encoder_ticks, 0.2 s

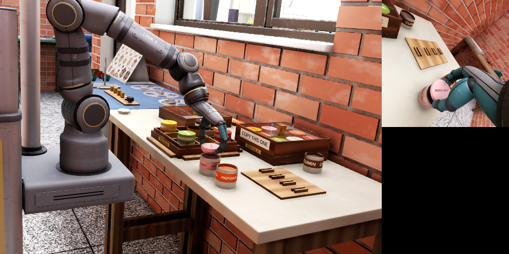R joints -12 -19 -37 134 -55 46 78, 328 -222 875, 0 0 -100, 34 -94 0, 44, tips 12 11 104, 18 68 105, 4 68 105. Torso joints 400. Base. Camera -203 -1074 1175, 47 85 -25, 88 -46 9
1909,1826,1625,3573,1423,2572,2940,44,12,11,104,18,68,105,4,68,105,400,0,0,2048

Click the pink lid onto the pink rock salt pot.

1915,1846,1622,3591,1408,2541,2966,29,15,39,98,17,49,101,4,57,103,400,0,0,2048
